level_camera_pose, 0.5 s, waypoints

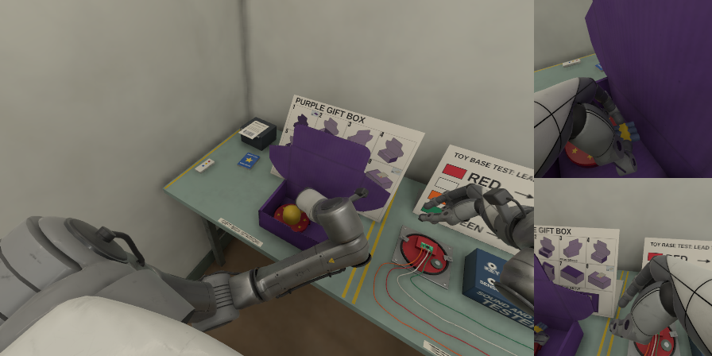R 349 421 310, -44 82 36, 63 0 78, 10, tips 15 32 135, 16 69 135, 7 47 80, -10 44 71. L 155 588 446, 33 88 33, 68 2 -73, 14, tips 16 -30 122, 18 -72 123, 7 -48 68, -11 -46 61. Base. Head 33 46. Camera 660, 0 72 70, 100 0 0
R587605327456582536563500578010t500500500i500500500m500500500r500500500 L539647361533588533568502427014t500500500i500500500m500500500r500500500 B500500500 E500500

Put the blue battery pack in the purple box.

R587605327456582536563500578011i500501500m500500499r500499500 L546661360523596517559500419000t500489497i502511496
